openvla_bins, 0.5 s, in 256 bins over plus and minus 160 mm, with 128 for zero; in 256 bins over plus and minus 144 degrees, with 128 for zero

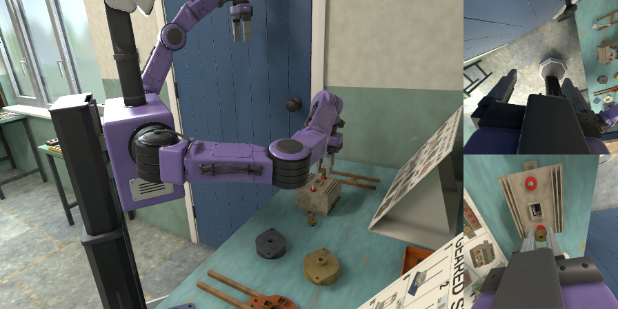R 296 48 996, 8 92 38, -82 -16 56, 24. L 42 -460 1234, 8 92 38, 34 33 -88, 94. Base. Camera 543, -8 -92 -37

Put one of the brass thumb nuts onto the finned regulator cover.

128 130 129 129 138 132 0 128 128 128 128 128 128 255 128 128 128
